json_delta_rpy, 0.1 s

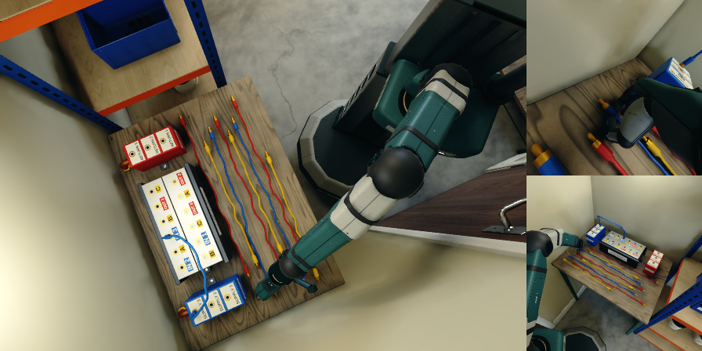R 718 -161 -3, 1 14 -99, 90 -44 -5, 8, tips 17 31 106, 18 63 107, 7 44 73. Base. Camera 522 -269 1032, -11 -6 -99, -42 91 -1

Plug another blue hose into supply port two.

{"arm": {"grip": 0.01, "thumb": {"thumb_x": 0.0, "thumb_y": 0.9, "thumb_z": -0.3}}}
